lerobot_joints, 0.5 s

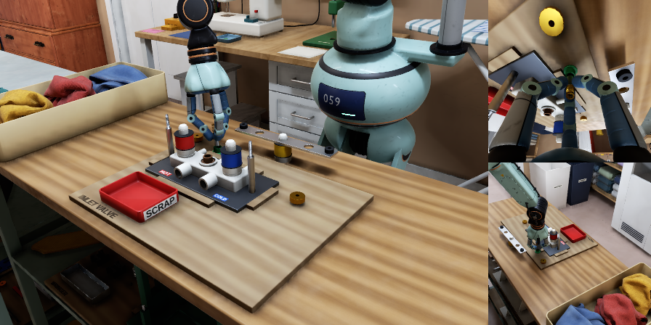R joints 12 34 105 32 34 -165, 489 -39 57, 11 25 -96, -60 79 13, 7, tips 0 -11 146, 11 6 146, -10 6 147. Torso joints 270. Base. Camera 1068 603 436, -64 -62 -46, -68 73 -4
{"j1.pos": 11.9, "j2.pos": 34.0, "j3.pos": 104.9, "j4.pos": 32.0, "j5.pos": 33.8, "j6.pos": -164.9, "grip.pos": 5, "thumb_x.pos": 0.0, "thumb_y.pos": -11.3, "thumb_z.pos": 146.3, "index_x.pos": 11.2, "index_y.pos": 6.1, "index_z.pos": 146.3, "middle_x.pos": -9.6, "middle_y.pos": 5.6, "middle_z.pos": 146.7, "t1.pos": 269.7, "forward.pos": 0.0, "left.pos": 0.0, "turn_left.pos": 0.0}

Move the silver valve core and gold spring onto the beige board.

{"j1.pos": 9.9, "j2.pos": 34.5, "j3.pos": 103.9, "j4.pos": 23.5, "j5.pos": 33.0, "j6.pos": -155.8, "grip.pos": 0, "thumb_x.pos": 0.0, "thumb_y.pos": -4.9, "thumb_z.pos": 143.4, "index_x.pos": 3.3, "index_y.pos": 2.1, "index_z.pos": 142.5, "middle_x.pos": -1.3, "middle_y.pos": 0.1, "middle_z.pos": 141.9, "t1.pos": 269.7, "forward.pos": 0.0, "left.pos": 0.0, "turn_left.pos": 0.0}
